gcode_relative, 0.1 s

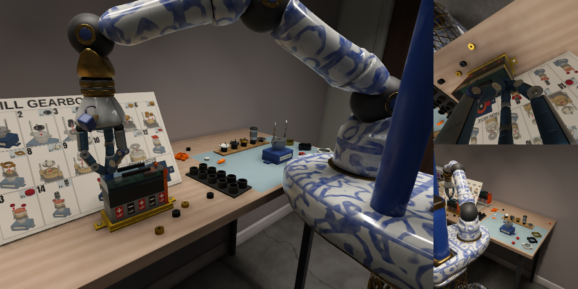R 299 556 135, 1 1 -100, 75 66 1, 3, tips 0 -8 146, 8 5 147, -8 5 147. Base. Camera -203 594 332, 81 -50 -30, -52 -85 2

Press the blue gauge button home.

G91 G1 X0.0 Y-0.3 Z-1.7 A0.0 B0.0 C0.0 S0.0
M100 (thumb) 0.0 4.4 -2.7
M100 (index) -4.9 -2.6 -4.7
M100 (middle) 6.8 -3.5 -5.2
